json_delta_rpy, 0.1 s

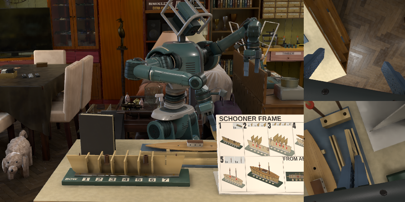R 504 -428 171, 30 17 -94, 50 -87 0, 4. L 405 100 317, 0 0 -100, 0 100 0, 110. Base. Camera 1262 -1717 667, -63 74 -25, 76 65 -2

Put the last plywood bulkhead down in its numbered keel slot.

{"right": {"position": {"x": -3.6, "y": -10.2, "z": 1.0}, "rotation": {"roll": 0.0, "pitch": 0.0, "yaw": -3.6}, "grip": 0.00}}
